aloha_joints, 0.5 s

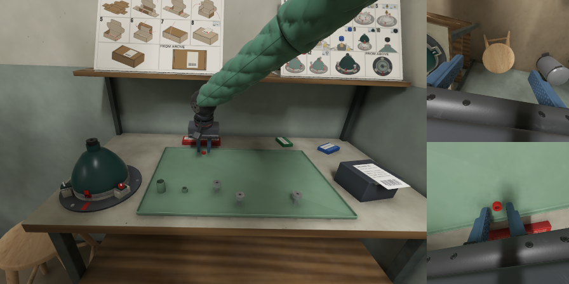R joints 75 24 -117 63 78 -43 50, 946 -191 28, 25 1 -97, -1 100 0, 28. L joints 19 70 -30 124 69 -93 42, 572 438 296, 0 0 -100, 0 100 0, 110. Torso joints 930. Base. Camera 256 -224 401, 90 -1 -44, 1 -100 3
[0.335, 1.222, -0.526, 2.167, 1.200, -1.615, 0.733, 1.00, 1.300, 0.422, -2.040, 1.092, 1.360, -0.753, 0.872, 0.25, 0.930, 0.000, 0.000, 0.000]

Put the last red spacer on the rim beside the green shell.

[0.335, 1.222, -0.525, 2.168, 1.200, -1.615, 0.734, 1.00, 1.285, 0.411, -2.031, 1.065, 1.377, -0.757, 0.845, 0.00, 0.930, 0.000, 0.000, 0.000]
